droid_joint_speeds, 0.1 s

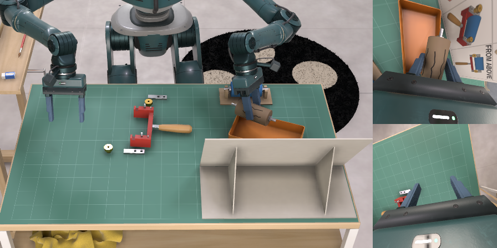R joints 94 44 -84 80 -104 83 -136, 615 -285 162, 37 -4 -93, -15 -99 -1, 74. L joints 68 37 -54 91 -133 98 94, 595 252 116, 42 16 -89, 77 -58 26, 49. Torso joints 343. Base. Camera 1904 -114 1344, -72 9 -69, 11 99 2

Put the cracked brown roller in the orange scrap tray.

[0.00, 0.00, 0.00, 0.00, 0.00, 0.00, 0.00, 0.33, -0.12, 0.13, 0.07, -0.16, -0.10, -0.16, 0.24, 0.65, -0.001, 0.000, 0.000, 0.00]
